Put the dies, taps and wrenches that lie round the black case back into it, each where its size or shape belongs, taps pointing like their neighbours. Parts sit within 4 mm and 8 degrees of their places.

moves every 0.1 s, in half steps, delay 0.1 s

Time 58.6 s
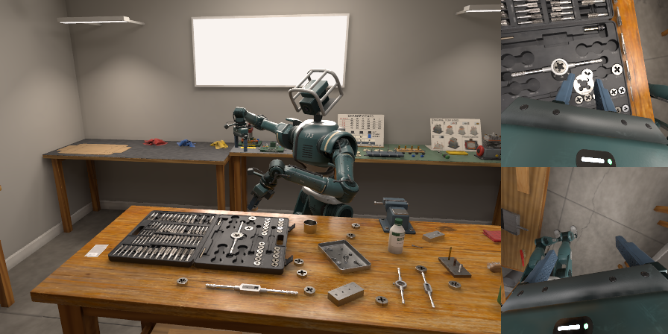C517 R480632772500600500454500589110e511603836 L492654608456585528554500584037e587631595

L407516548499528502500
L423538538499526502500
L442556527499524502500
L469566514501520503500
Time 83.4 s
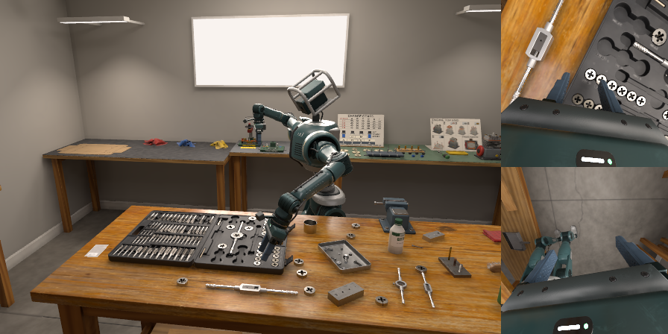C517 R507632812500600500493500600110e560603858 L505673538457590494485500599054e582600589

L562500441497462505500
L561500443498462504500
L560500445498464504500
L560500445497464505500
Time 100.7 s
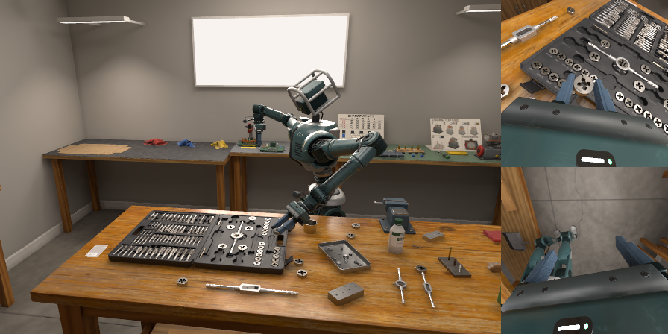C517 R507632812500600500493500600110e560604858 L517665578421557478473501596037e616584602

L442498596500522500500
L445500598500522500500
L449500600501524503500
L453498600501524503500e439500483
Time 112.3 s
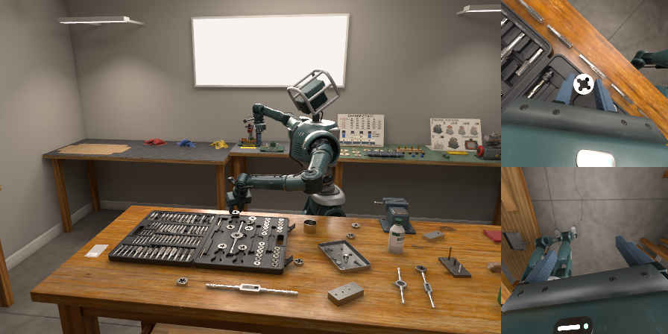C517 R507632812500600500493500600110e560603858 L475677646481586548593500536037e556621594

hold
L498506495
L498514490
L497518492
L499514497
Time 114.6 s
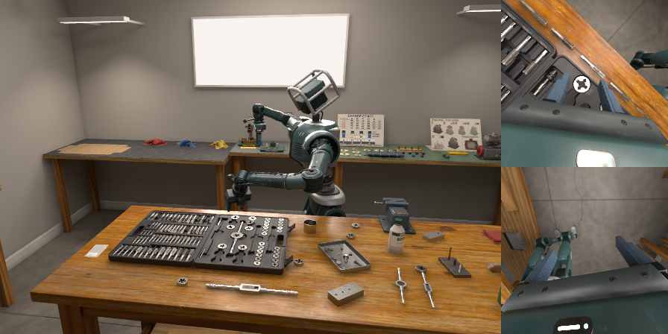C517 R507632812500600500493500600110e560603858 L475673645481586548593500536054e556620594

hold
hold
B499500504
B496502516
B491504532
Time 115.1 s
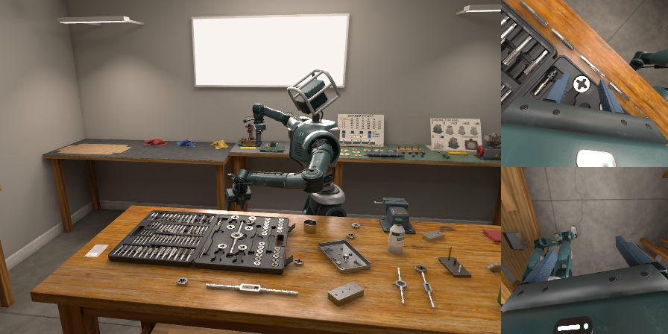C517 R507632811500600500493500600110e560603857 L475672644481586548593500536054e557620594

B487505548
B484506559
B483507566
B482507568
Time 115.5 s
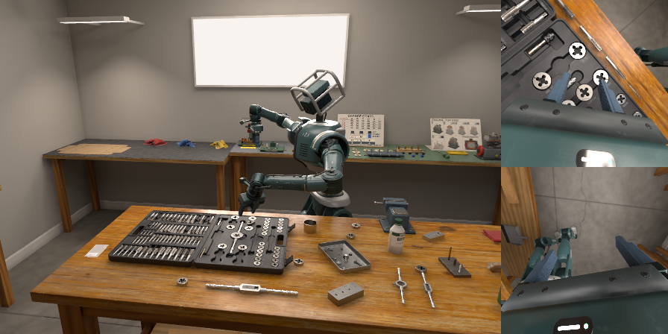C517 R500632796500600500477501597110e543603848 L495672625474586545586500550054e588620588

B483506565
B485505558
B488504546
B492503531
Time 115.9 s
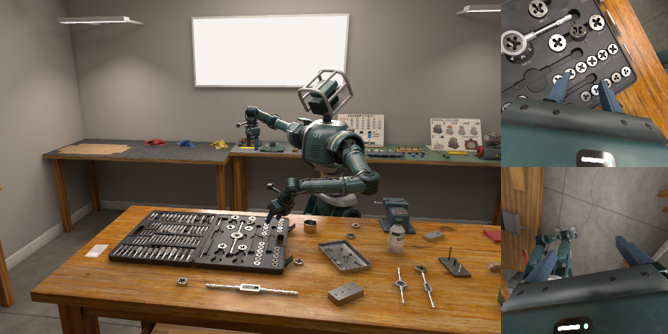C517 R496632778500600500461500592110e532603839 L520672609466585540577500564054e614620588

B496502514
hold
hold
hold
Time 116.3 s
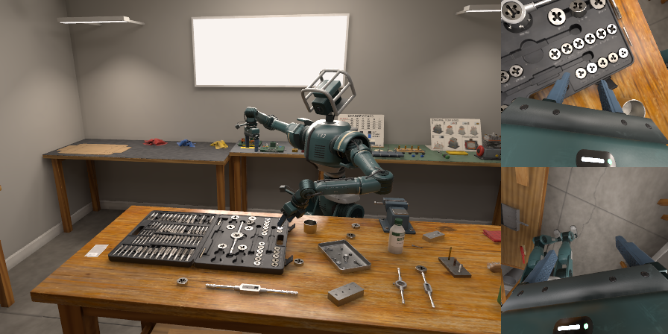C517 R496632772500600500456500590110e527603834 L529672605464585538573500569054e624620589

hold
hold
L506490496
L518482491500504500500
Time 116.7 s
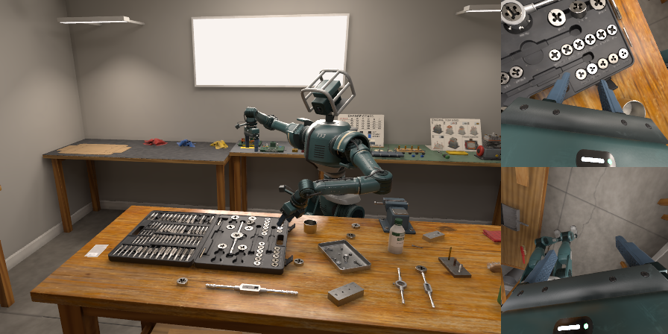C517 R496632772500600500456500590110e528603835 L529672605465586538573500569054e623620589

L539482479498510499500
L559488467498516499500
L578494456498524499500
L592498449497530496500
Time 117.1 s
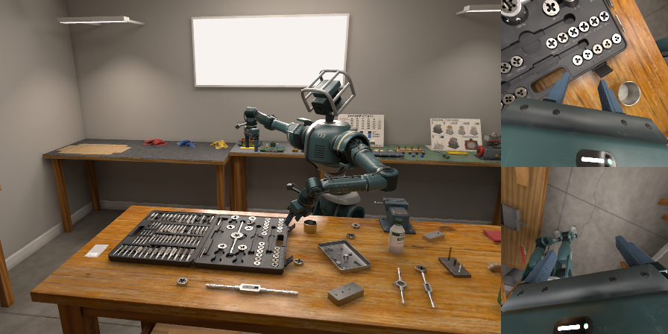C517 R496632772500600500456501590110e528603835 L542669598470586540580501559054e632616589

L600498447495534496500
L598498446495534497500
L598500446495534497500
L600502447495534497500
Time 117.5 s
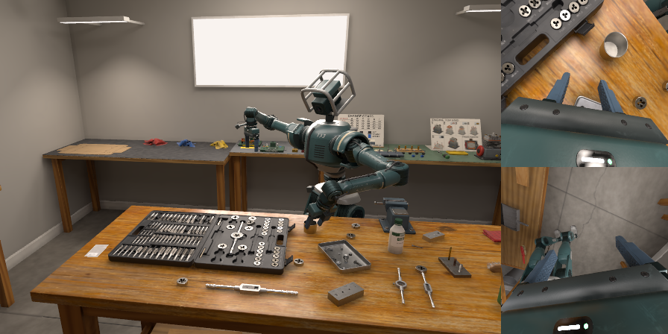C517 R496632772500600500456501590110e528603835 L563669587482588543593500538054e642611592

L601502445496534498500
L599502444496534500500
L599500444494534499500
L601500445494534499500
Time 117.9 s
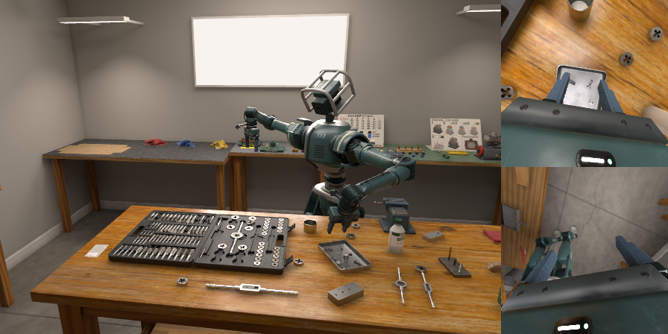C517 R496632772500600500456501590110e528603835 L582669576492590544599501516054e647608593

L600500447494534499500
L600500447494534499500
L601502445494534499500
L599502444494534499500
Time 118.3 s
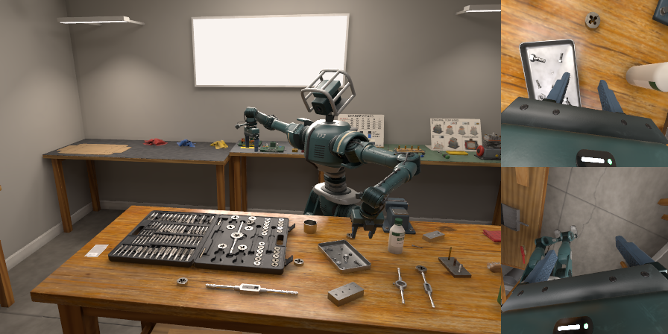C517 R496632772500600500456501590110e528603835 L605669564503591540600500491054e653604596

L598500446496534500500
L598500446495532502500
L598502446493532501500
L598502446493534501500
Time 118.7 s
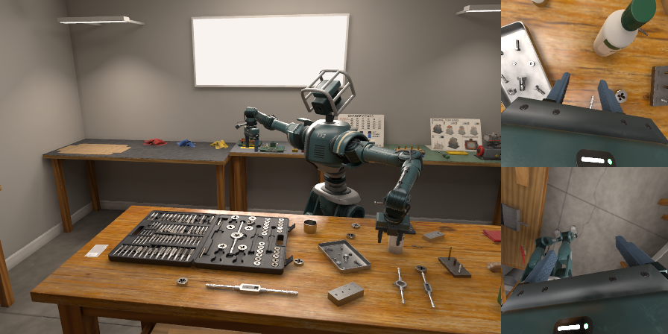C517 R496632772500600500456501590110e528603835 L626669553512593535594501467054e655602597

L592504449495532502500
L582510456495528502500
L566518461496524500500
L553526468497522501500
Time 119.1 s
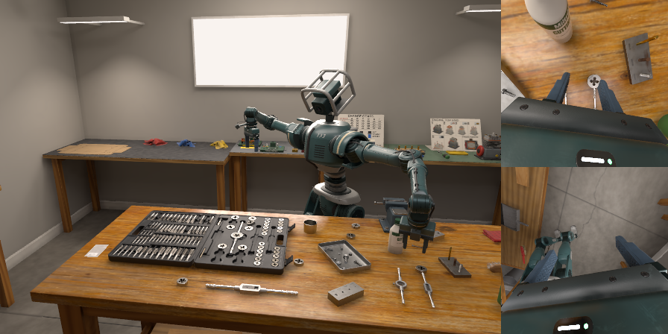C517 R496632772500600500456501590110e528603835 L645670542518594529585500447054e655602598

L535534479497516501500
L517536488497512501500
L506528496
L500520500
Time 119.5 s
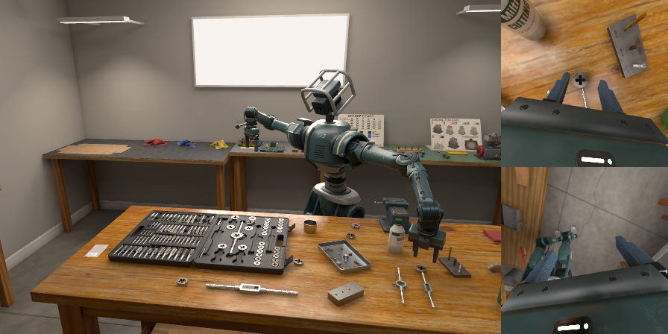C517 R496632772500600500456500590110e528603835 L652677539520595526578500438054e653604596

L500512500
hold
L500500500
L498500499500502500500
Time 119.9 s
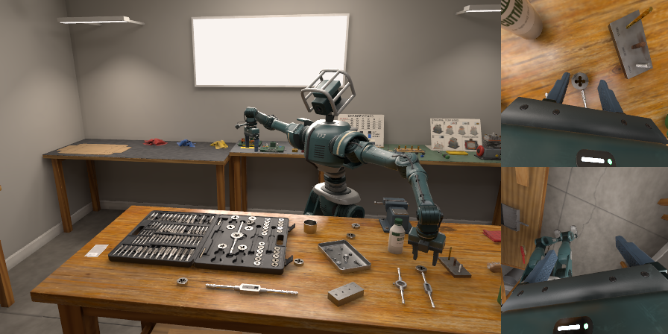C517 R496632772500600500456500590110e528603835 L652679539520595526578500438054e652605596

hold
L500500500
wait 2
L496512505
L492524507
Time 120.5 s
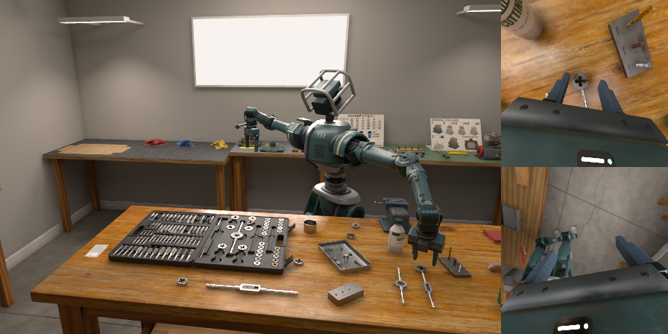C517 R496632772500600500456500590110e528603835 L652679539520595525578500437054e652605596

L493526505
L497520501
L500518500
L500518500
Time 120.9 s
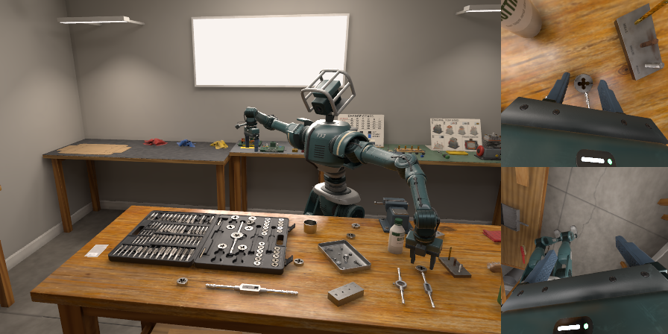C517 R496632772500600500456500590110e528603835 L651684540520595525578500437054e651606595

L500510500498500499500
hold
hold
L500500500500500500476
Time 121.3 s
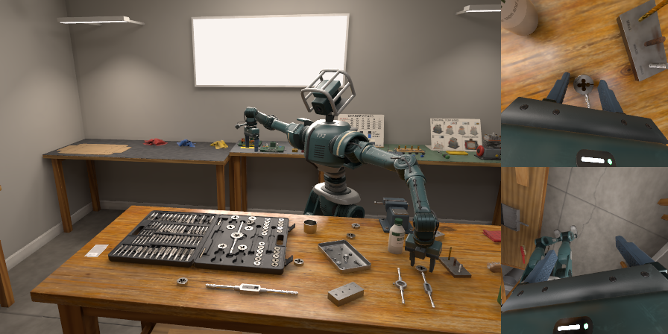C517 R496632772500600500456500590110e528603835 L651686540521595525578499437054e651607595

hold
hold
hold
hold
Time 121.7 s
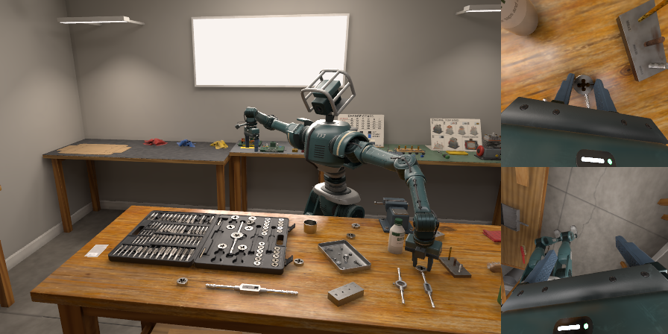C517 R496632772500600500456500590110e528603835 L651686540521595525578499437037e651607595

hold
hold
L500500500500500500490
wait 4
L500490500
L500478500
L500458500
L500442500502500501500
